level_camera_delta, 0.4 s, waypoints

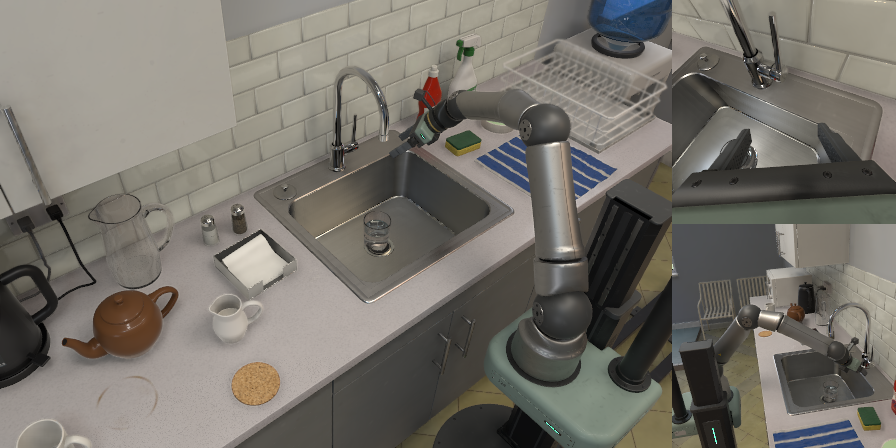R 186 985 1388, -67 72 21, 35 5 94, 88. Base. Camera 1983, 0 68 73, 100 -1 0

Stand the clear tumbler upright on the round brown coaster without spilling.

R478600387495517479521 B500500500
